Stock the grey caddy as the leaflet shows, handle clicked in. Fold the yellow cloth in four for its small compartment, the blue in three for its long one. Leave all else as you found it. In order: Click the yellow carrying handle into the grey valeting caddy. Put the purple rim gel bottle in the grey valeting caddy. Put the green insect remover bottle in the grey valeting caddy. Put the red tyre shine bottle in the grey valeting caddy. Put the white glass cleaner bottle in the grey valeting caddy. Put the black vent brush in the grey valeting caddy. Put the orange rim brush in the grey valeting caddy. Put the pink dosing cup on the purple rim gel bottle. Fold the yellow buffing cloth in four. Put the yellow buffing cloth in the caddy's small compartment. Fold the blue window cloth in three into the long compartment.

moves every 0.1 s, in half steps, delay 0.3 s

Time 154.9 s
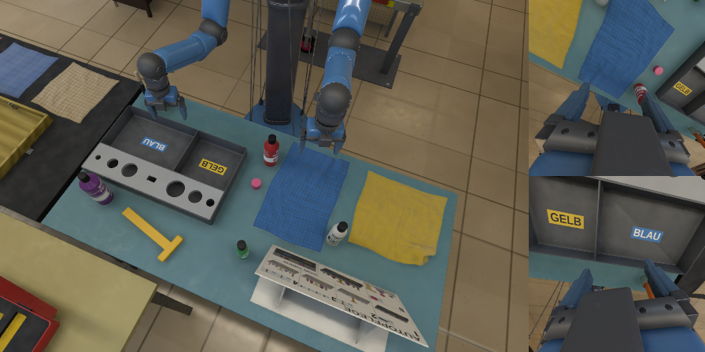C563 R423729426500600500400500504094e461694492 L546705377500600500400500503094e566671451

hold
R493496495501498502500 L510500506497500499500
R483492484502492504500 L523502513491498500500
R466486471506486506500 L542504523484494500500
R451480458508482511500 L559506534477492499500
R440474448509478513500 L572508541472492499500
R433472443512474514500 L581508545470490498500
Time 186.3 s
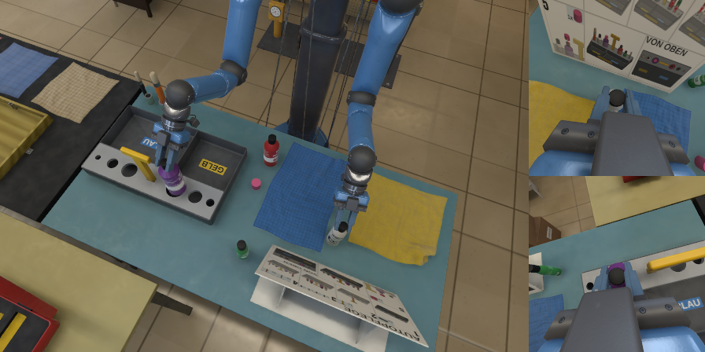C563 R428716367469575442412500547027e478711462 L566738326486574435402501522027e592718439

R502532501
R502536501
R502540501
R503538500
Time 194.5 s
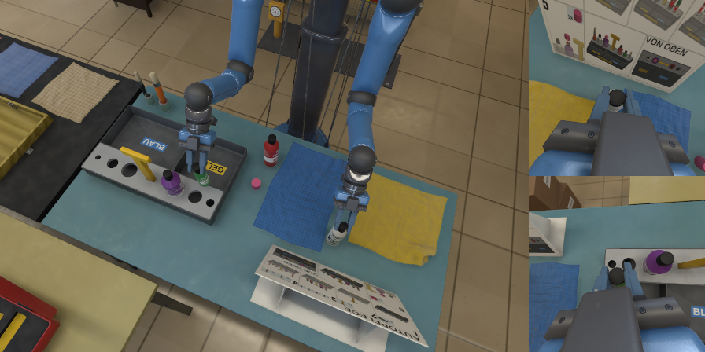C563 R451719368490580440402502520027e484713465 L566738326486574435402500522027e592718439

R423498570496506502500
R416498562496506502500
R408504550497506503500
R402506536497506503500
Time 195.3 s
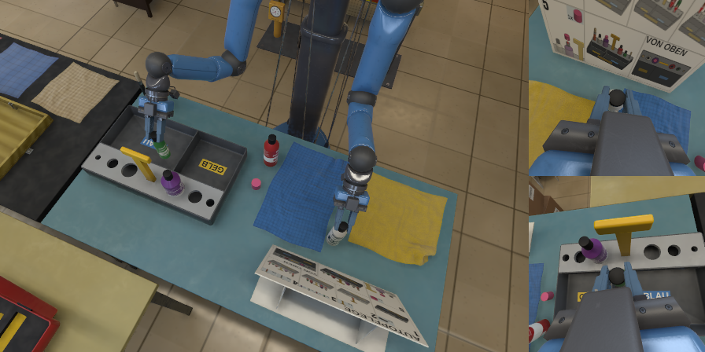C563 R411720396482576437404501529027e475715477 L566738326486574435402500522027e592718439

R427510487500504503500
R442506487499504502500
R461504490
R477502493
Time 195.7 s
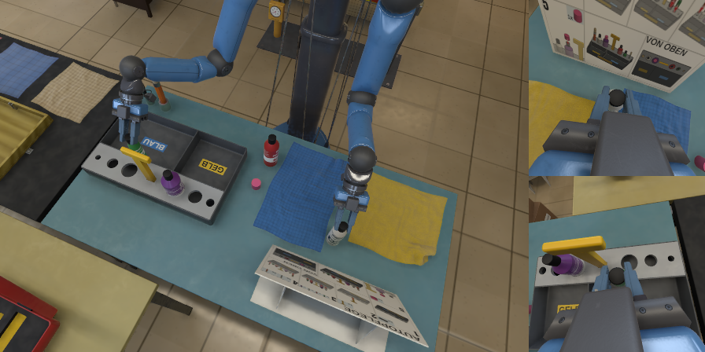C563 R391723394479575437405500532027e464710473 L566738326486574435402500522027e592718439

hold
R498498499
hold
hold
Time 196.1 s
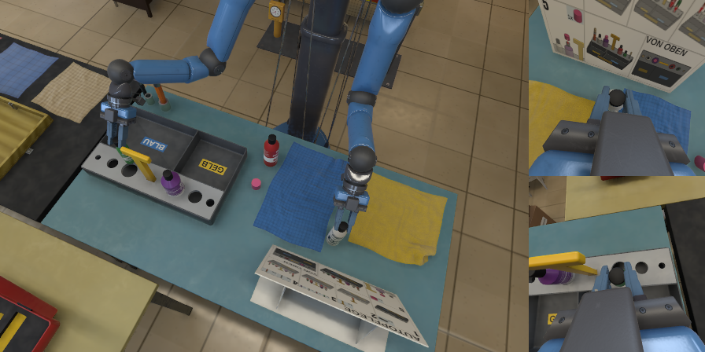C563 R385724392478575437406500533027e460708471 L566738326486574435402500522027e592718439

hold
hold
hold
R503498500
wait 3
R483498501
R463500500
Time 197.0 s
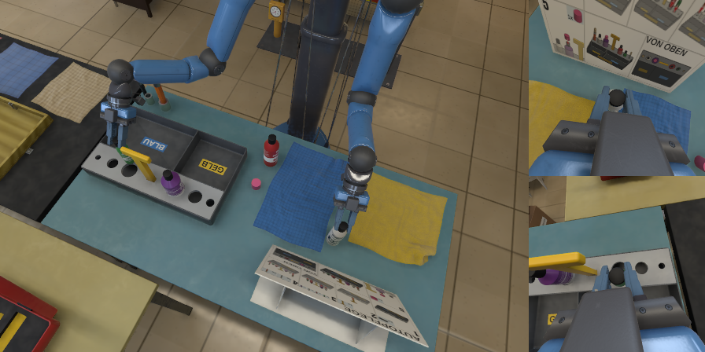C563 R385724392478575437406500533027e460708471 L566738326486574435402500522027e592718439

R442502500
R431504500
R441512501
R459522501
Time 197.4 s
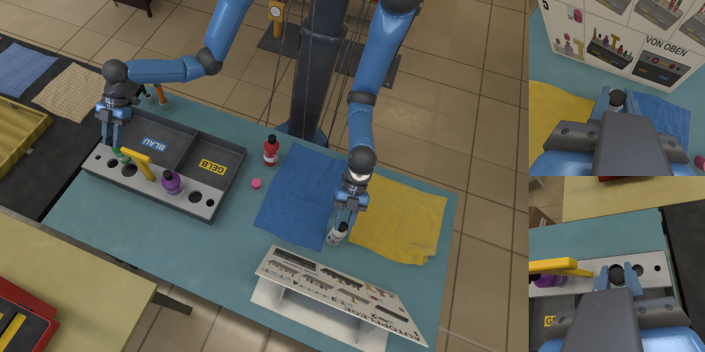C563 R377724392478575437406500533027e454705469 L566738326486574435402500522027e592718439

R480526501
R496526502
R503530500
R503540503
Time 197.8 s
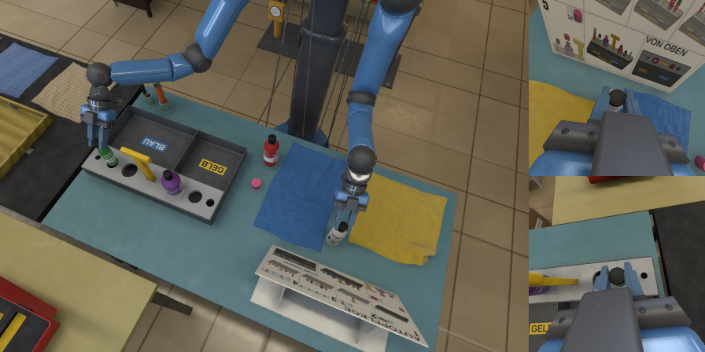C563 R367729392478575437406500533027e448701468 L566738326486574435402500522027e592718439

R502544501
R502544501
R502538501
R502532501
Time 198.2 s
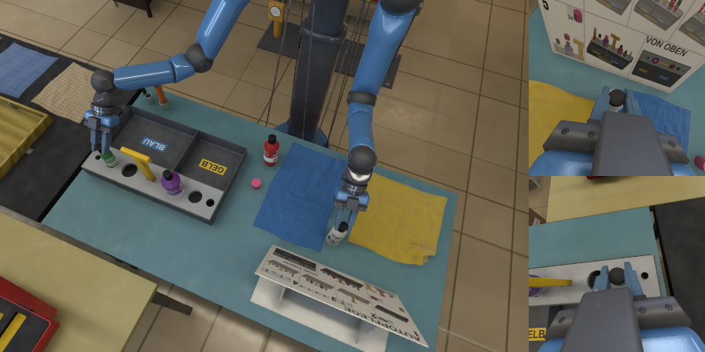C563 R367735392478574437406500533027e449702469 L566738326486574435402500522027e592718439

R502520501
hold
hold
R503504503503500500514
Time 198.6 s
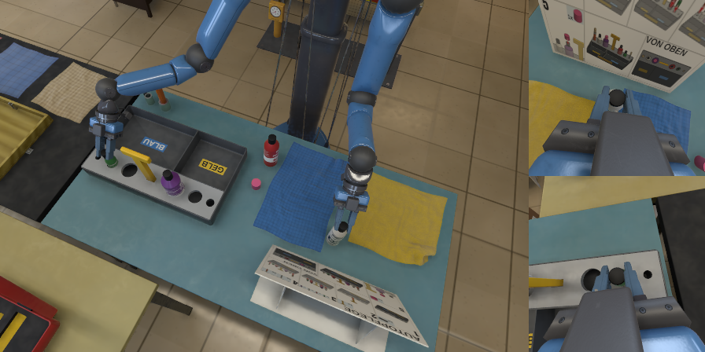C563 R367743392478574437406500533027e450702469 L566738326486574435402500522027e592718439

hold
hold
hold
hold
hold
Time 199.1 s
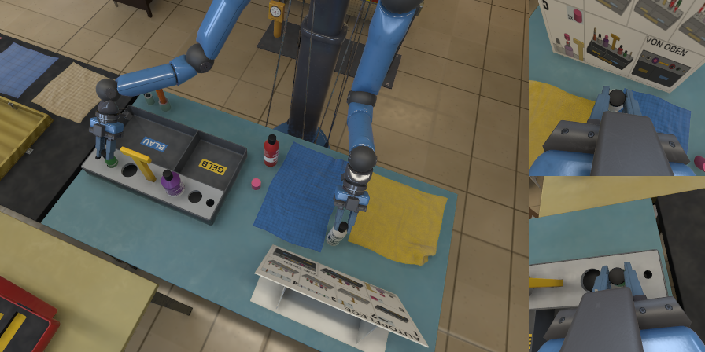C563 R368744392478574437406500533035e450702469 L566738326486574435402500522027e592718439

R502492504
R507480517
R522468533500498500500
R544458541500494500500
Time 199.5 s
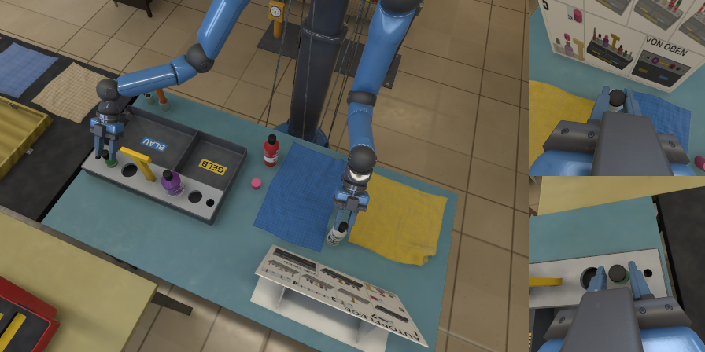C563 R368744393478575437406500533041e450703469 L566738326486574435402500522027e592718439

R569462539500486500521
R591478526500478500500
R604492514498474499500
R610496511498474499500
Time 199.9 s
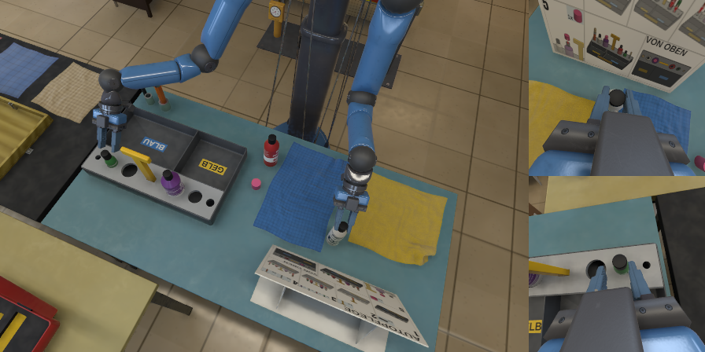C563 R375736400480575437405500530041e457708475 L566738326486574435402500522027e592718439

R610496511500474500500
R611496512501472498500
R613496511501472498500
R611498512500472500500
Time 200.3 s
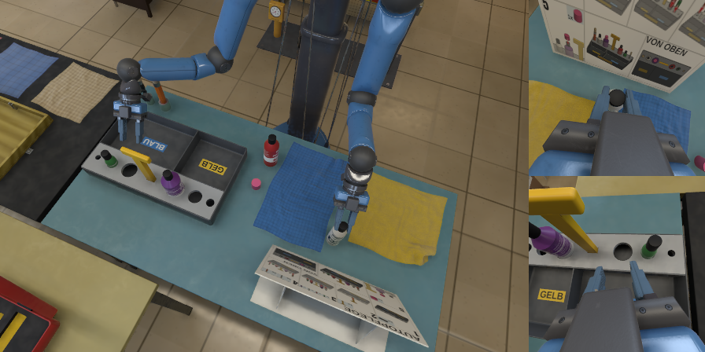C563 R394734404490574434401500515053e467713479 L566738326486574435402500522027e592718439

R611498512498472499500
R609496512500474497500
R611496512500472500500
R611498512500472500500
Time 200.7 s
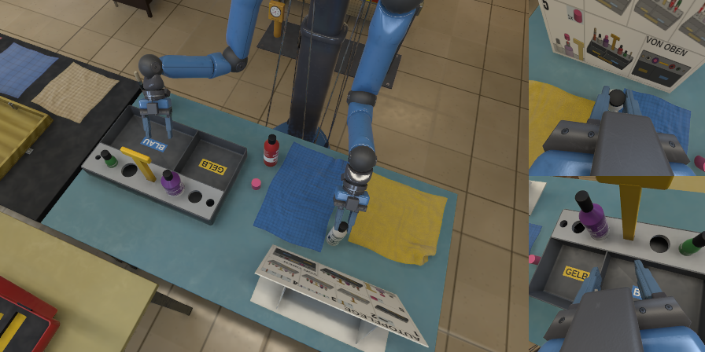C563 R422733407505575434400499492062e483718487 L566738326486574435402500522027e592718439

R610496514500474497500
R609496515500474497500
R609496515500472500500
R610496514500472500500
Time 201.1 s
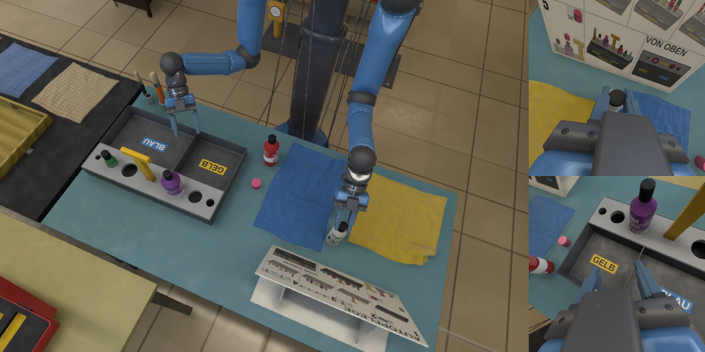C563 R443733410516575436403499475062e492719492 L566738326486574435402500522027e592718439

R609496515498474499500
R609496515500474497500
R604496514501474498500
R597496513500476500500
